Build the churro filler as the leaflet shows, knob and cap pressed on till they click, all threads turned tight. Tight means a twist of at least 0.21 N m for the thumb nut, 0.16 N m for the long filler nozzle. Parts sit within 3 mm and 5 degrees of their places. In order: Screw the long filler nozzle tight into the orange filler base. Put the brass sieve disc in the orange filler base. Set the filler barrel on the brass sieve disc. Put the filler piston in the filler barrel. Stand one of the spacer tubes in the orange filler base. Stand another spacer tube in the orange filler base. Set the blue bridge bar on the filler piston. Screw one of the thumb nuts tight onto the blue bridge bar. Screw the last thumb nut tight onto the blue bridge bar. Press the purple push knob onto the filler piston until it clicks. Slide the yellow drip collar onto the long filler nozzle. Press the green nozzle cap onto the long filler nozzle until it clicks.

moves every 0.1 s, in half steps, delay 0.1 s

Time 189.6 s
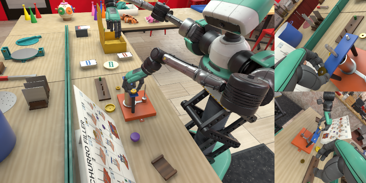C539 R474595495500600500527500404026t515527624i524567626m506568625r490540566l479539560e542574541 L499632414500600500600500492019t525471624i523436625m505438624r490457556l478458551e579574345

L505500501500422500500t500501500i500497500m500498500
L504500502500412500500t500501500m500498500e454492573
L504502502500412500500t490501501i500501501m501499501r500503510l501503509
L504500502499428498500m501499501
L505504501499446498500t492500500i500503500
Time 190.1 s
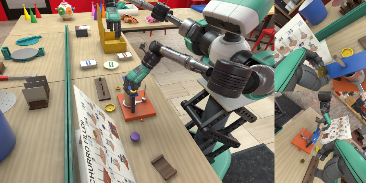C539 R474594495500600500527500404026t515527624i524567626m506568625r490540566l479539560e542574541 L499631414499600500584500555026t523474624i523433625m505434625r490458558l478459553e571569358

L504502500500470500500i500505500
Li500505500
Lt500493499i500502500m500503499
L503500501499504498500t501483496i499505498m500507497r500500497l500500498
L503502501499524498500t502475493i498509496m500511496l501500497
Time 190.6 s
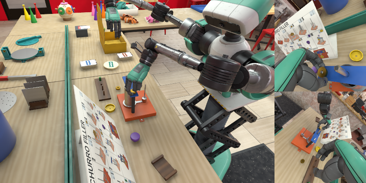C539 R474595495500600500527500404026t515527624i524567626m506568625r490540566l479539560e542574541 L499632414500600500567500574025t515475624i524436626m506434625r490460566l479461560e568570363

L503502501500546500500t502476492i498511496r500500497e512508468
L502500499501562502500r500500497l501499497
L503500501501566502500t501475491i499513496m500509496r500500497
L502500503500564500500t500472490i498515495m500510496r500500497l500500498e519520457
L500500504500562500500t498470488i498518494m500510496r500499497l500500498
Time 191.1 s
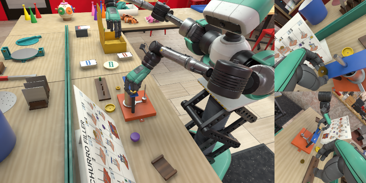C539 R474594494500600500527500404026t515527624i524567626m506568625r490540566l479539560e542574541 L500632414500600500590500543020t520472624i523435625m506439624r490460561l479460555e573570354

L501500506500554500500t496470488m500509496l500500498
L501500506501546502500t493470488r500499497l500499498
L502500508501538502500t491471488m501506497l500499498e504520486
L502500508502532499500e503516489
L501500509502526499500t489471488r500499499l500499499
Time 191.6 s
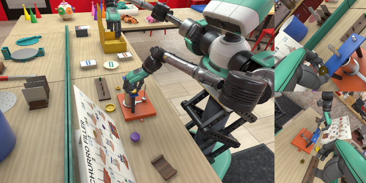C539 R474594494500600500527500404026t515527624i524567626m506568625r490540566l479539560e542574541 L500632413500600499600500501018t524470624i524435625m505441624r490459557l478460552e578573346

L501500509500520500500
L502500508501512502500
Lt487471487r499499499
hold
L502500511500504500500t486471487
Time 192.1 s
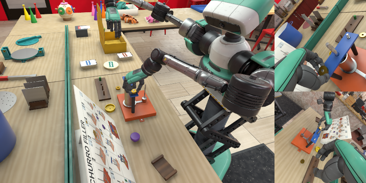C539 R474594494500600500527500404026t515527624i524567626m506568625r490540566l479539560e542574541 L499632413500600500599500489018t524470624i524435626m505441623r490458556l478459551e580574343

hold
Lt485471487r500499500
Lt491477492i498514496m501504498
Lt496492498i499505499m500502499r500500499
L502500508500500500500t501500500i500499500m500499500r500501500
